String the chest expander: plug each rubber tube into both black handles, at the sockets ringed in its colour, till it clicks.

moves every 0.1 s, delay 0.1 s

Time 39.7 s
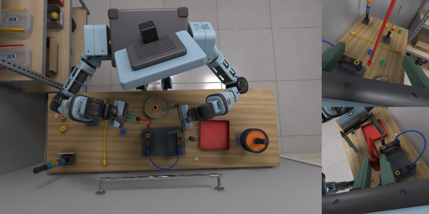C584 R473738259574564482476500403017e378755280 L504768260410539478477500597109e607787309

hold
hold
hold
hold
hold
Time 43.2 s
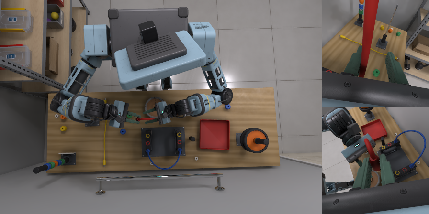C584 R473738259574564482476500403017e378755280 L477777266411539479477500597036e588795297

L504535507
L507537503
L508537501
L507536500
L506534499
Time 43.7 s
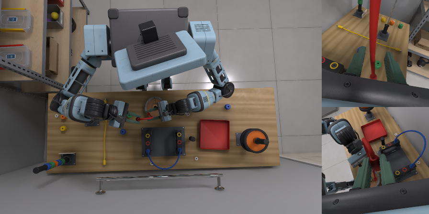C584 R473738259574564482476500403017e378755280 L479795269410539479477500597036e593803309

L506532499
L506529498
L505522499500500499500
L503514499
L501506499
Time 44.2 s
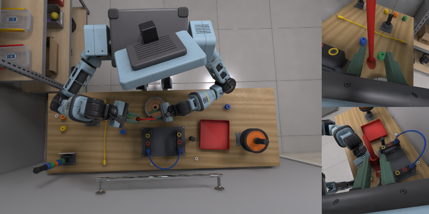C584 R473738259574564482476500403017e378755280 L482810268411539479477500597036e596805317

hold
L500500500
hold
hold
hold
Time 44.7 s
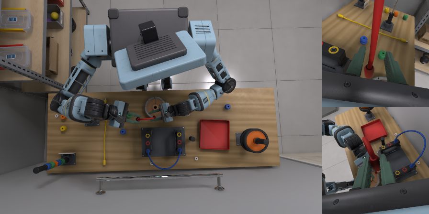C584 R473738259574564482476500403017e378755280 L482811268411540479477500597036e597805317

hold
hold
hold
hold
hold
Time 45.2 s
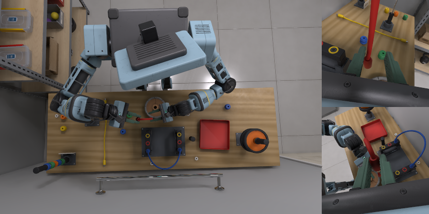C584 R473738259574564482476500403017e378755280 L482811268411540479477500597036e597805317

hold
hold
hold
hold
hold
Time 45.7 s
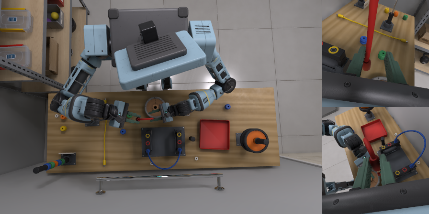C584 R473738259574564482476500403017e378755280 L482811268411540479477500597036e597805317

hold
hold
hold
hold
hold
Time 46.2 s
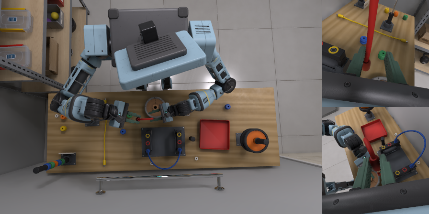C584 R473738259574564482476500403017e378755280 L482811268411540479477500597036e597805317

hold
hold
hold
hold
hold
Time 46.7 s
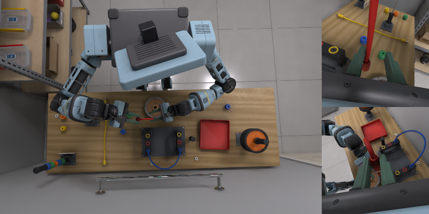C584 R473738259574564482476500403017e378755280 L482811268411540479477500597036e597805317

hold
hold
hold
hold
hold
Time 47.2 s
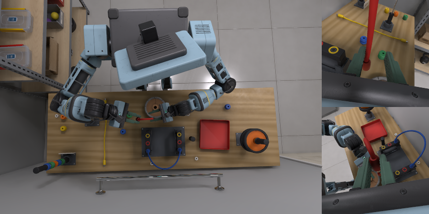C584 R473738259574564482476500403017e378755280 L482811268411540479477500597036e597805317

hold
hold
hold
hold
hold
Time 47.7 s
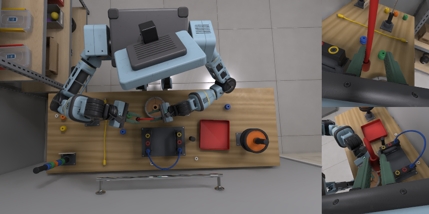C584 R473738259574564482476500403017e378755280 L482811268411540479477500597036e597805317

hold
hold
L500501500
L500505499
R501500500 L499509498500500500497
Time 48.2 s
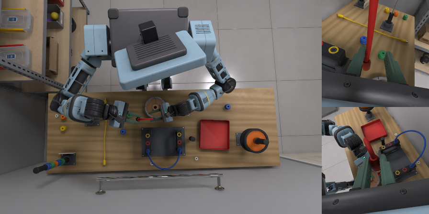C584 R473738259574564482476500403017e378755280 L482811268411540479477500597036e597805317

L498512498
L498513498
L498513497
L498510498
L499506499
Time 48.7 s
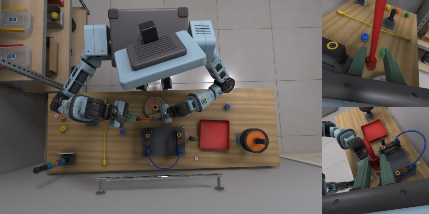C584 R474738259574564482476500403017e378755280 L481818267411540479477500597033e596807318

hold
hold
L500500500500500500467
hold
hold
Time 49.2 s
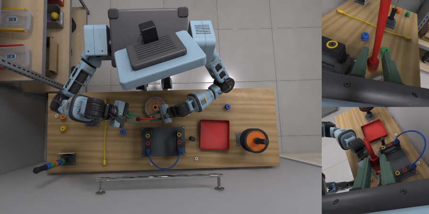C584 R474738259574564482476500403017e378755280 L481818266411539479477500597018e595807319

hold
R500501500 L501500500
R500506499500500499500 L504500497
R501512496500500497500 L507499494500499499500
R502522492501500495500 L513497489500498499500
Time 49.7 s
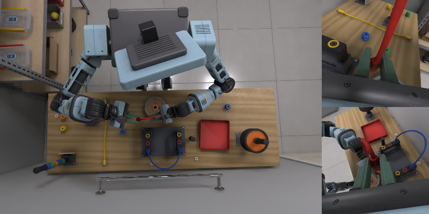C584 R474740259575563482476500403017e377756280 L482818266411540479477500597018e596807319

R503530489501500494500 L518496485500497499500
R503536488501501493500 L522496483500496499500
R503538487500501493500e490530517 L523496483500496498500
R503539487500501494500 L523496483500497498500
R502538486500502494500 L523496482500497499500
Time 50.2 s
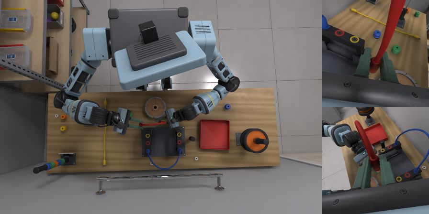C584 R475760252582554481476504403017e373774288 L494816257414542473471501596018e602801318

R503539486500502494500 L523496482500496500500
R503538486500503495500 L523496482500496500500
R503539486499503496500 L523495482500497500500
R502539485499503496500 L523496482500497500500
R502539485499504496500 L522496483500497500500
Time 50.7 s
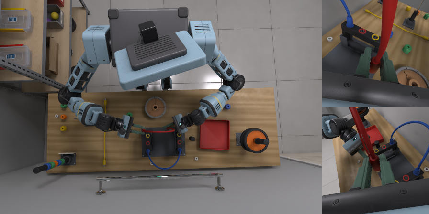C584 R477781245586546477472505404017e372788297 L506814247415543468465501594018e607796319

R502539486498504497500 L523496483500497500500
R502539486498504498500 L523495482500497500500
R503539485498504499500 L522496482500497501500
R503538484498504499500 L521498481500497501500
R502538483498504500500 L520500480500497502500
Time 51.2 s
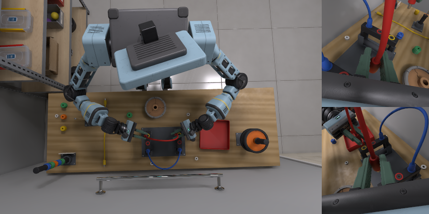C584 R478800238586543470466503406017e374796302 L517812238417542464460501592018e609794320

R503533480498504500500 L518502480500497502500
R504528477498504501500 L515506480500497501500
R504524479499503501500 L510510483499498501500
R502519484499502501500 L506513488e494505497
R500515491 L503514494e496503499
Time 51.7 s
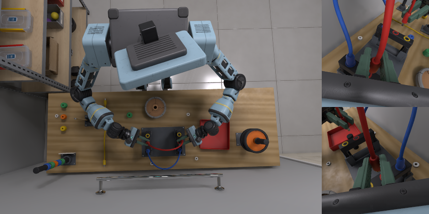C584 R479817227583542464460500408017e381802303 L525815228417539460456500590018e607795318

R500510497 L501509498
L500505500
hold
L500500500
R500500500
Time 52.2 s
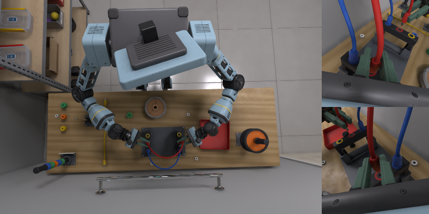C584 R479820226583542463460500408017e383804303 L525819227417539460456500590018e606796318

hold
hold
R500501500 L499501500501500499500
R500502500500500499500 L497502499
R499504500 L495503498501500497500
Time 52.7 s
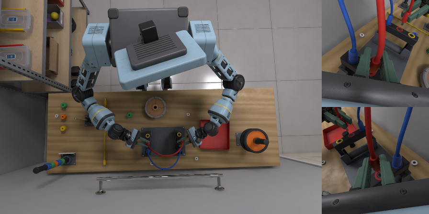C584 R479821226583542463460500408017e383804303 L525819227418540460456500590018e606796317

R499505500 L494505498501500496500
R499506500 L495506499501500497500
R500508500500501499500 L497508499501500498500
R500509500 L498509500
R500509500 L499509500
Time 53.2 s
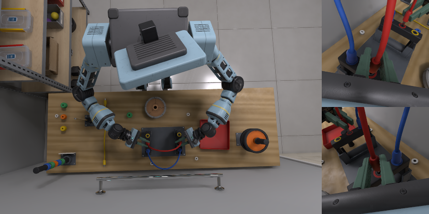C584 R479824226583541463459500409017e383805304 L523822226420545461456501590018e605796315

R500509500 L500510500
R500510500 L500510500
R500512500 L500512500
R501516499 L500516500
R500517499 L500518500
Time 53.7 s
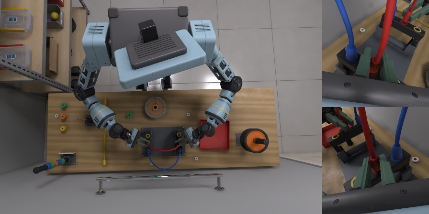C584 R479827226584539462459500409017e384806305 L522825226420544460456501590018e603798316

R500520499 L500521500
R501522499 L500523500
R501522499 L500525500
hold
L500520500
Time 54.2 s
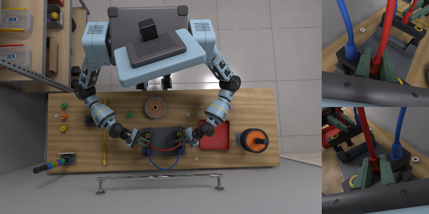C584 R479828226584537461459499409017e385808306 L522827226419543459456502590018e602799316

R501516499 L500515500
R501510499e497496495 L500510500
R501503499503499504500 L500502500
R501497500 L500496500
R500496500 L500494500
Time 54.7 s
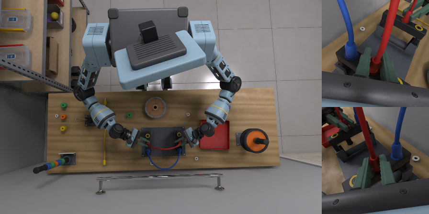C584 R479828226584541463459501409017e384806305 L522827226420545460456501590018e603799316

R500495500
hold
hold
hold
hold
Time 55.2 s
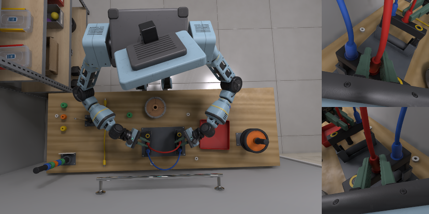C584 R479827226583541463459500409017e383806304 L522825226420545460456501590018e603798316

hold
hold
hold
hold
hold
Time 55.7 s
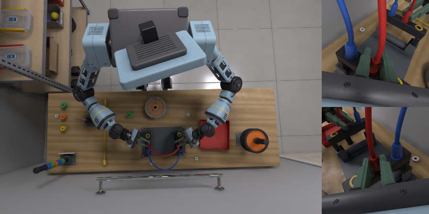C584 R479827226583541463459500409017e383805304 L522825226420545461456501590018e603798316

hold
hold
hold
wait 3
R500501500
R500503501 L501503501
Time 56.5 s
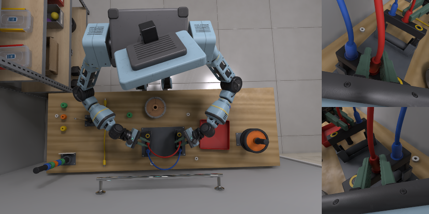C584 R479827226583541463459500409017e383805304 L522826226420545461456501590018e603798316

R500505501500500500514 L501506501500500500513
R500505501
R500502500
hold
hold
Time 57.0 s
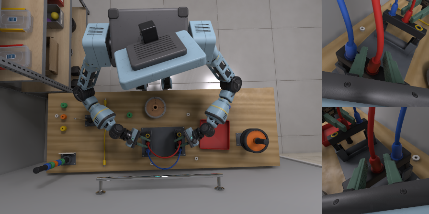C584 R479829226583541463459500409031e384806305 L523827226420545460456501590031e603799316

L500501500
hold
hold
hold
hold
R494496503500499500500 L504499502
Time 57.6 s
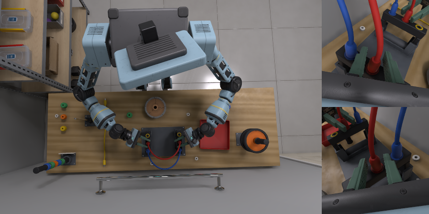C584 R479829226583541463459500409031e384806305 L523827226420545461456501590031e603799316

R487492506500499501500 L508497504501500500500
R483487514 L514492507
R483484524500499500504 L518488509500500500511e516488510
R488487534 L519486510
R494493539 L516486508500500500524
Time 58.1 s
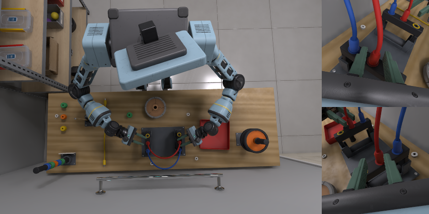C584 R473823232583542464460500408035e376803309 L528824229420545461456500590031e607796319

R498497533 L510490505
R499499522500501500500 L505494502
R500500511 L502498501
hold
R500500500
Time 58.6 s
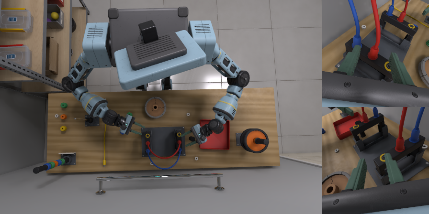C584 R471821247583542463460500408035e368802318 L533819231420545461456500590055e612792322

hold
hold
hold
B500502499
B501507497
B502514493
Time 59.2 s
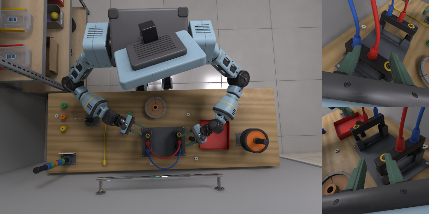C584 R471821247583542463460500408035e369802318 L533819231420545461456500590055e613792322

B503521489
B504527486
B505531485
B505533484
B505533483
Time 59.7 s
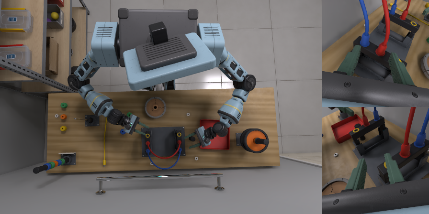C584 R478821246582542460456500410035e379802321 L540819228418545464460500592055e622792315

B505531484
L500500500 B505528485
B504523488
B502517491
B501510495
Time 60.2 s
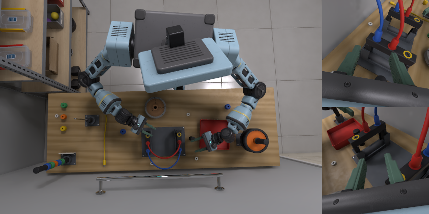C584 R488821244579542456451500413035e393802325 L548819223416545469465500594055e635792305

hold
hold
hold
hold
hold
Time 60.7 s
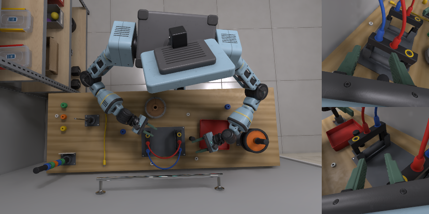C584 R489821244579542455450500413035e395802326 L549819222416545470466500594055e637792304

hold
hold
R496502498503503499500
R491504495506507498500
R484505490511513496500
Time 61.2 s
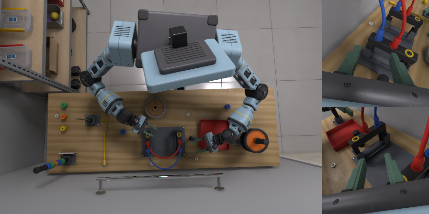C584 R488821243578542454449502414035e395802326 L549819222416545470466500594055e637792304

R479506486515518494500
R476507484517520492500
R474508484518522491500
R474507484517522491500
R475507484517522490500
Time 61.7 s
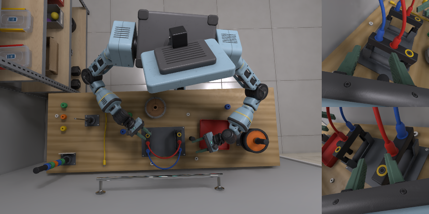C584 R477825236567547443427529439035e396805330 L549819222416545470466500594055e637792304

R475508484517523489500
R475507484516523489500
R476507485515523488500
R476507486514523487500
R476507487514523487500
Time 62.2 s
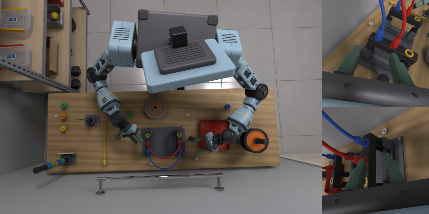C584 R464829228551554433420558486035e402811332 L549819222416545470466500594055e637792304

R476506486513523487500
R477506486513523486500
R478507487512523486500
R477507487511523486500
R477507487511523485500
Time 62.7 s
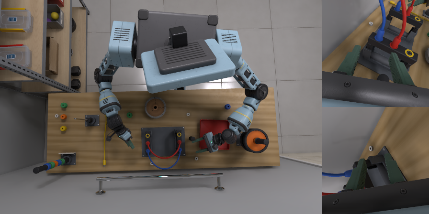C584 R451832221535560428441574533035e410817332 L549819222416545470466500594055e637792304

R477506487511523485500
R478506487511523485500
R478505488510524485500
R478506488510524485500
R479506488509524485500
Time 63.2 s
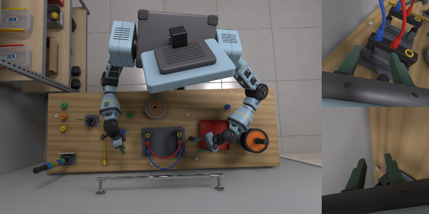C584 R437836214520568429490573567035e422821325 L549819222416545470466500594055e637792304

R479506488509524485500
R479506489509523485500
R478506489509524485500
R479506489509524485500
R480506489508524485500
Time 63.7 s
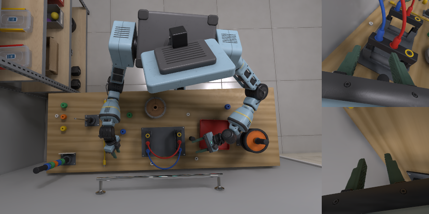C584 R426840208509575435542557571035e431819315 L549819222416545470466500594055e637792304

R479506489508524485500
R479507489508524485500
R479506489508525486500
R479506489509525486500
R480506490509525486500
